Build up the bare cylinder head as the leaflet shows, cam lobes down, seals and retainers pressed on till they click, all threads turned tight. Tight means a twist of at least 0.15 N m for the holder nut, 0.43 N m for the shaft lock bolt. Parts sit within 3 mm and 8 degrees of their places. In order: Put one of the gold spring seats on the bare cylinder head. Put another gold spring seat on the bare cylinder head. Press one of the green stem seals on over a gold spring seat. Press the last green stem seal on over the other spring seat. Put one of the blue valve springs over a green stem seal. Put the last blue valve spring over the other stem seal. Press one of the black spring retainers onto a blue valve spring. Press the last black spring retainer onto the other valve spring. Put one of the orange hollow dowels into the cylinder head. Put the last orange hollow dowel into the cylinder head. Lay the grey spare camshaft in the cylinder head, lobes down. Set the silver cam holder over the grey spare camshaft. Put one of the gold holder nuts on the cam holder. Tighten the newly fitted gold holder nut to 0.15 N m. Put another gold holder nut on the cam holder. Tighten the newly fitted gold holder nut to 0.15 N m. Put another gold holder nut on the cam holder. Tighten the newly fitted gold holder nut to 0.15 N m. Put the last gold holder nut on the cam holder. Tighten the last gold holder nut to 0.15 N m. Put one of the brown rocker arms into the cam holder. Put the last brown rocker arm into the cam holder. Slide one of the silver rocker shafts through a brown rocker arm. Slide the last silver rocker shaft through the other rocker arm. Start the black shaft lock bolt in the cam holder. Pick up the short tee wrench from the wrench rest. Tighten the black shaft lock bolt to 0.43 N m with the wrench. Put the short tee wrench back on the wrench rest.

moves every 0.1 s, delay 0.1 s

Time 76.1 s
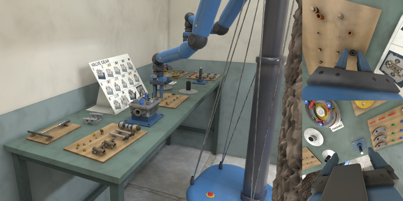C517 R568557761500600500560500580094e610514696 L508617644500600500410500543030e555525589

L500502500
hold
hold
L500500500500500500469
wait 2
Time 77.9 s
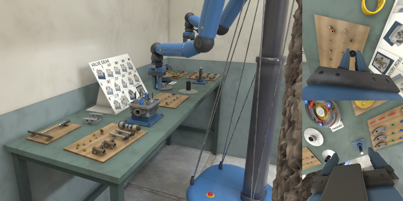C517 R568557762500600500560500580094e610514696 L505599633500600500410500543020e561528579

L488477446
L488477446
L489477447
L489477446
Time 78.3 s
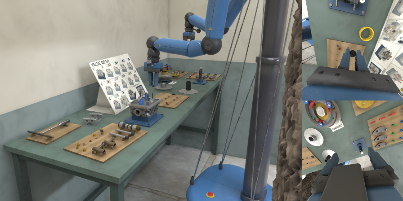C517 R568557761500600500560500580094e610514696 L499589609500600501410500543020e568529570

L488479446
L488482446
L488488449
L490495456
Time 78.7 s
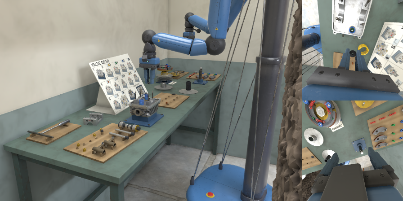C517 R568557762500600500560500580094e610514696 L494580586500600501410500543020e572529568

L493502468
L495509480
L497515491
L499517497
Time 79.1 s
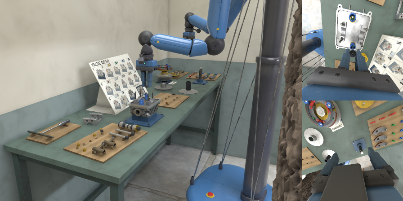C517 R568557761500600500560500580094e610514696 L491582574500600500410500543020e571529567

L500512500
L500505500
hold
hold
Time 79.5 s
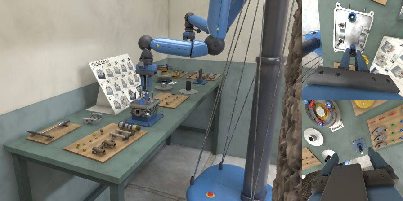C517 R568557761500600500560500580094e610514696 L491587574500600500410500543020e571529567

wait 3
L500502500
L500505500
L500505500
L500504500
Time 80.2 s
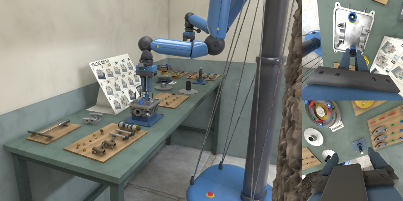C517 R568557761500600500560500580094e610514696 L491588574500600500410500543020e571529567

L500506500
L500508500
L500508500
L500509500
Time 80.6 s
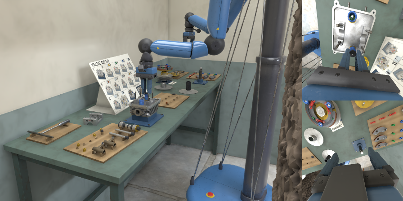C517 R568557761500600500560500580094e610514696 L491590574500600500410500543020e571529567

L500513500
L500516500
L500515500
hold
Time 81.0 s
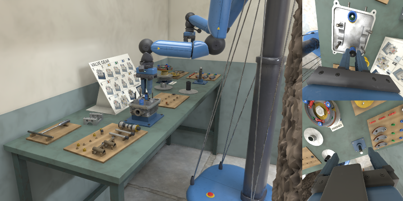C517 R569557762500600500560500580094e610514696 L491591574499600500410499543020e570529567

hold
hold
hold
L500509500
L500503500
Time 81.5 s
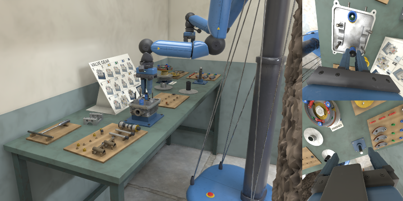C517 R569557762500600500560500580094e610514696 L491591574499600499410499543020e570529567

L500500500
L500498500
hold
hold
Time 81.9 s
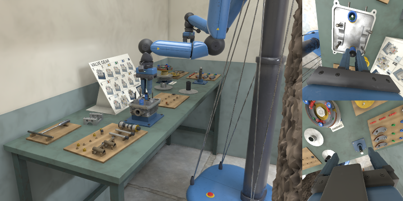C517 R567557761500600500560500580094e610515696 L491591574500600500410500543020e571530567

hold
hold
L500498500500500500510
hold
hold
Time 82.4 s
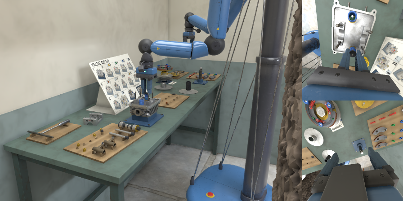C517 R568557761500600500560500580094e610514696 L491591574500600500410500543020e571529567

hold
hold
hold
L500498500
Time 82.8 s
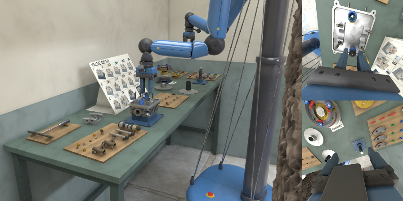C517 R568557762500600500560500580094e610514696 L491590574500600500410500543030e571529567

L500488500
L501478500
L503477504
L505483509500501500500
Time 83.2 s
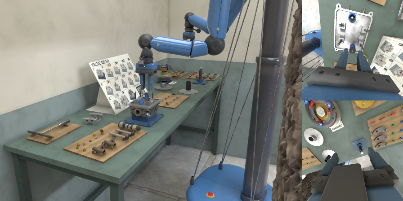C517 R568557761500600500560500580094e610514696 L491583574500600500410500543030e571529567

L506491513500502500500
L509498519
L514503530500503500500
L518506542500504500500
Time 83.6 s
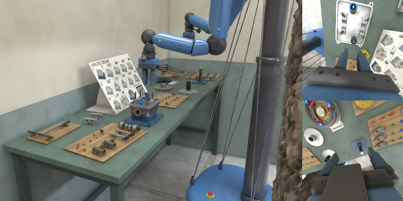C517 R568557761500600500560500580094e610514696 L495580581500600500411500545030e573529567

L522509550501505500500
L525513553501505499500
L525515554500505499500
L524515555501505500500
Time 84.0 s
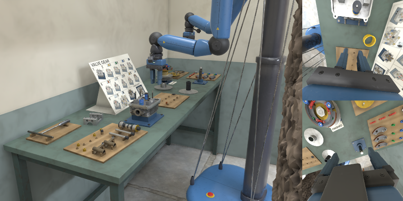C517 R568557761500600500560500580094e610514696 L505585603500600499414500551030e576529566

L524515555501505500500
L524515555501505500500
L524515556501505500500
L524515556501505500500
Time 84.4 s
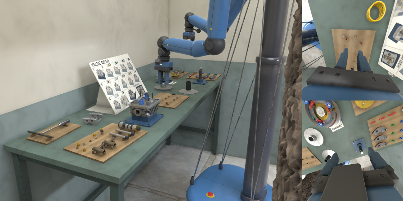C517 R568557761500600500560500580094e610514696 L516592627499600499419500558030e572529569

L524517555501505500500
L524519554501505499500
L522519551501505499500
L520519546501504500500
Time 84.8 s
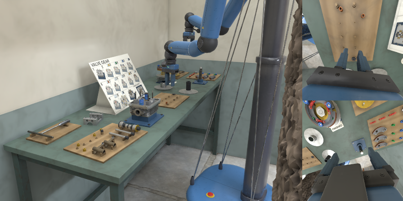C517 R568557762500600500560500580094e610514696 L528601654500600499424500565030e564527584

L516521536501503500500
L510522525501502500500
L505523513
L502521504
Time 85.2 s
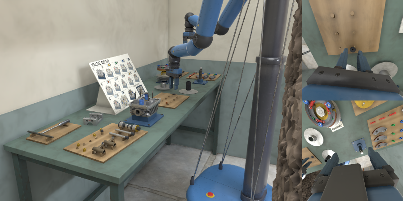C517 R568557762500600500560500580094e610514696 L533609665499600500426500567030e562525594

L500513500
L500505500
L500501500500501500500
hold
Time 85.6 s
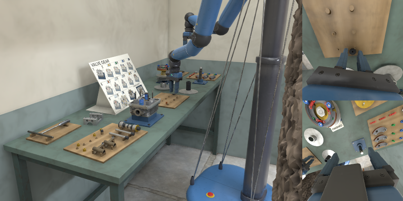C517 R568557761500600500560500580094e610514696 L533614665500600500426500567030e561523597

hold
hold
hold
L499504500
L499508500
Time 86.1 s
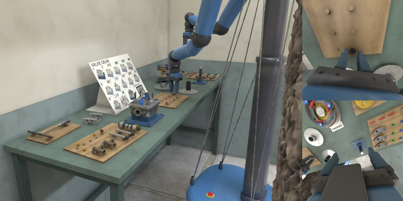C517 R568557762500600500560500580094e610514696 L533615666500600500427500568030e561523598

L500507500
L500504500
L500502500
hold
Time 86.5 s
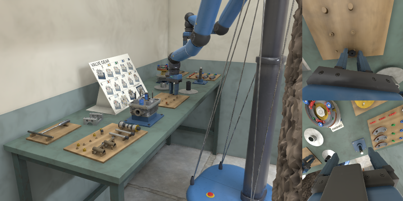C517 R568557762500600500560500580094e610514696 L533617666500600500427500568030e560523599

hold
L500500499500500500470
hold
hold
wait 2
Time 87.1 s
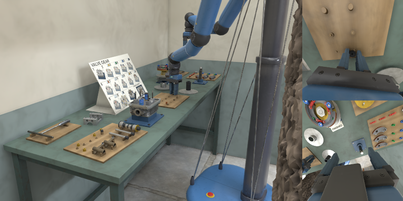C517 R568557761500600500560500580094e610514696 L533618665500600500426500568021e560523599

hold
L501497500
L501486500
L500475499
L498470494500499500500
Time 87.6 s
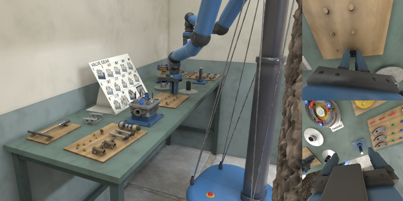C517 R568557762500600500560500580094e610514696 L533615665500600500426500568020e561523598

L495470487
L490474475500498499500
L485478463500497499500
L481480453500496500500
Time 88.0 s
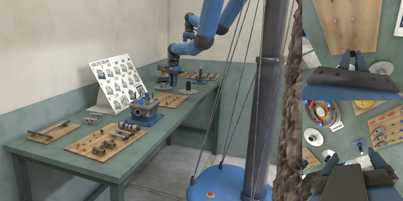C517 R568557762500600500560500580094e610514696 L531602660500600500425500566020e563526588

L478480447499496500500
L477481444499496500500
L477483443499496501500
L477485442499496501500
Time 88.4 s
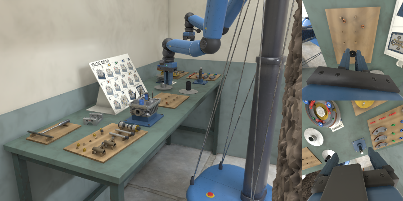C517 R568557761500600500560500580094e610514696 L521593637500600501421500562020e569529573

L477485443499496500500
L477485443499495500500
L477486442499495500500
L477486442499496500500
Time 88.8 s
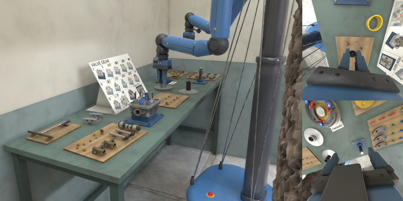C517 R568557761500600500560500580094e610514696 L511586612500600501417500556020e576529565

L476486442499496501500
L476489442499496501500
L476492442499496500500
L476495441499495500500
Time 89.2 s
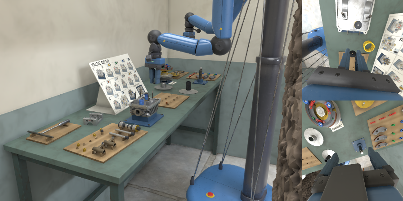C517 R568557761500600500560500580094e610514696 L500580587500600501414499551020e577529566

L476498441499495500500
L478500445499496500500
L480500450499497500500
L485504463499498500500
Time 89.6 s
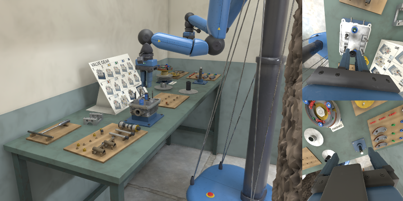C517 R568557761500600500560500580094e610514696 L489579560500600501411500545020e567529567

L490509477500498500500
L495515489
L499517496
L500512500499500501500
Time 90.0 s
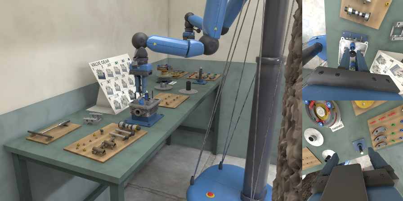C517 R568557761500600500560500580094e610514696 L485583551501600501410500543020e564529565

L500505500
hold
hold
L500500500
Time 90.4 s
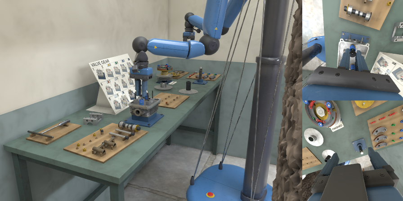C517 R568557761500600500560500580094e610514696 L485587551500600500410500543020e564529566

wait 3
L500502500
L499504499
L499505499
L500505500
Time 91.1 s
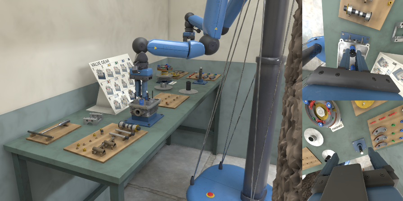C517 R568557761500600500560500580094e610514696 L485588551500600500410500543020e564529566

L501507500
L501510500
L500512500
L500510500
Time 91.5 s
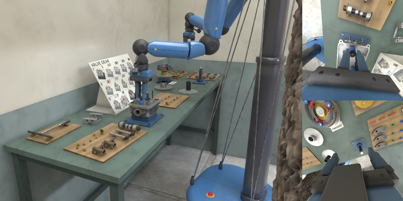C517 R568557762500600500560500580094e610514696 L485590551499600500410499543020e564529566

L500512500
L500515500
hold
L500515500
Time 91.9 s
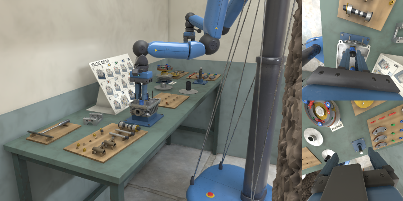C517 R569557762500600500560500580094e610514696 L485591551499600500409499542020e563529565

hold
hold
hold
L500509500
L500503500
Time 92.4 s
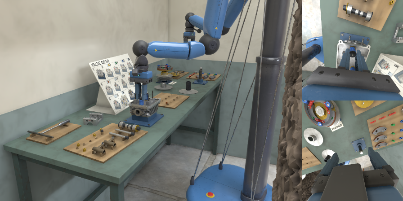C517 R569558762500600500560500580094e610514696 L485591551499600500409499543020e563529565

L500500500
L500498500
hold
hold
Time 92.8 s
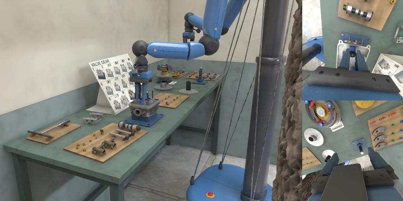C517 R567557761500600500560500580094e610515696 L485591551500600500410500543020e564529566

hold
hold
L500498500500500500510
L500498500500500500507
hold
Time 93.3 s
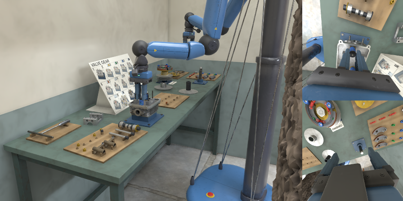C517 R568557761500600500560500580094e610514696 L485591551500600500409500543020e564529566

hold
L501498500
L501489500
L501479500
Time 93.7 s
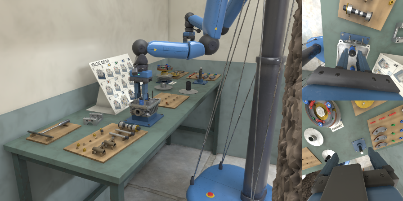C517 R568557762500600500560500580094e610514696 L485589551500600500410500543027e564529566

L502478503500499500500
L504482509500497500500
L509490519500494500500
L515497529500490500500
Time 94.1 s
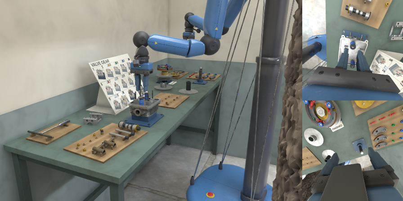C517 R568557761500600500560500580094e610514696 L486580554499600500408499539027e565529566

L521500541500486499500
L524500549501483500500
L525503551501482500500
L525508551500483500500
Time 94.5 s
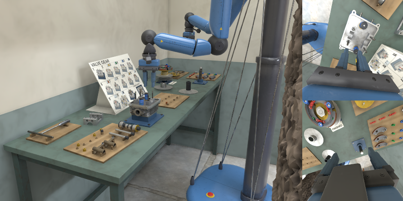C517 R568557762500600500560500580094e610514696 L496580572500600500402500518027e574529567

L524516550500483500500
L523524548501483500500
L522529546501484500500
L522532544501485500500
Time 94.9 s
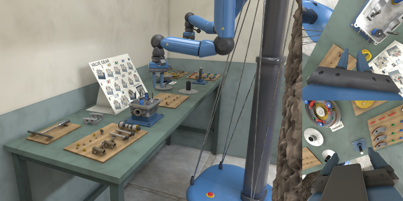C517 R568557761500600500560500580094e610514696 L507588594500600499400500492027e581529564

L521532543501486500500
L520531541501486500500
L516529533501488500500
L511528524501492500500
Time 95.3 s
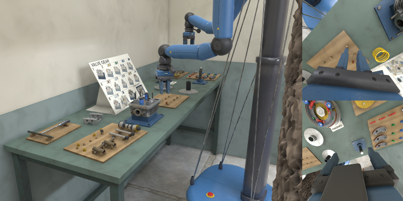C517 R568557761500600500560500580094e610514696 L516602612500600499404499471027e578529563

L506525514501496500500
L502521505501498500500
L500513502
L500505501
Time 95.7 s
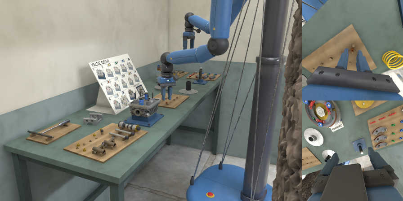C517 R568557762500600500560500580094e610514696 L519613617500600499406499465027e575529566

hold
hold
hold
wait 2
L501504498500500500492
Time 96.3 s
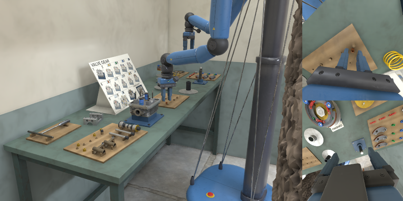C517 R568557762500600500560500580094e610514696 L519613618500600500406499465027e575529566

L501507497
L501507498
L500505500
L500502500
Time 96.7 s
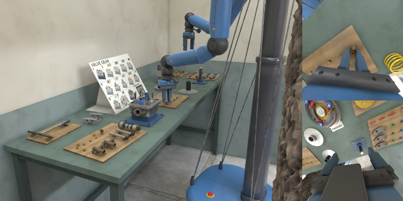C517 R568557761500600500560500580094e610514696 L519616617500600500406500465019e574529566

hold
hold
hold
hold
L500500500500500500481
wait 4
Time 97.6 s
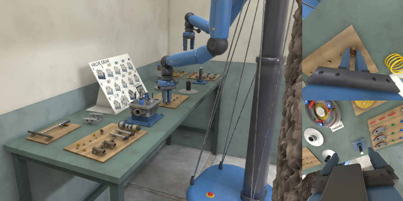C517 R568557761500600500560500580094e610514696 L519616617500600500406499465015e574529566

hold
L500492500
L500479500
L499470496500503499500
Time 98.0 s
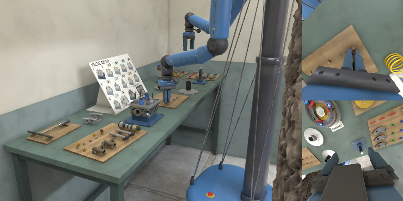C517 R568557761500600500560500580094e610514696 L519615617499600500406499465009e575529566

L497466490500508499500
L493466480500517500500
L488468468500528500500
L485469460500536500500
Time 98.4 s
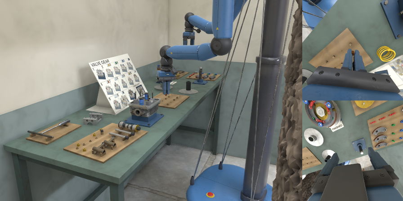C517 R568557762500600500560500580094e610514696 L517600612500600500402500478009e579529563

L484469456499539500500
L483469455499540500500
L482470455499540500500
L480473459499538501500
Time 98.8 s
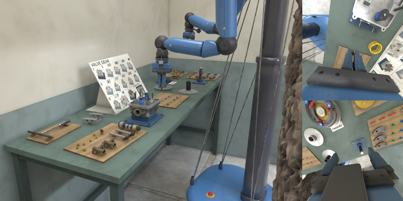C517 R568557761500600500560500580094e610514696 L510586594500600501406500535009e584529563

L480481469499529501500
L482490477499522500500
L484496479499519500500
L487499477500520500500
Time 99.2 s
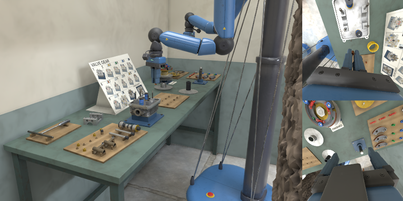C517 R568557761500600500560500580094e610514696 L502578580500600500432500573009e580529566

L493500471500526500500
L499502469500527500500
L502505477500520500500
L502507487499511500500
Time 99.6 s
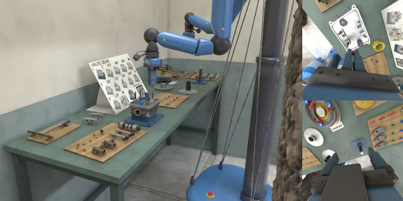C517 R568557762500600500560500580094e610514696 L498578568500600501462499593009e577529567

L501505494499505500500
L500502498
hold
hold
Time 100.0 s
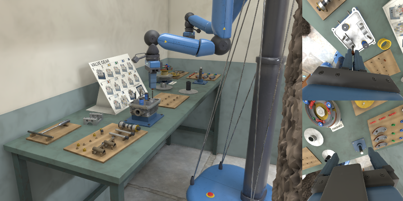C517 R568557761500600500560500580094e610514696 L498580564500600500472500596009e578529567

hold
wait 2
L500503500
L500506500
L500507500
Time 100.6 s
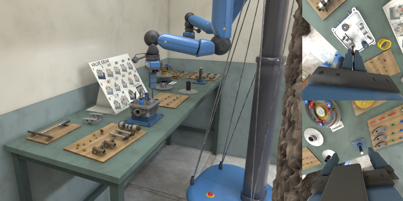C517 R568557761500600500560500580094e610514696 L498581564500600500472500596009e578529567

L500509500
L501516500
L501521500500501501500
L500517500
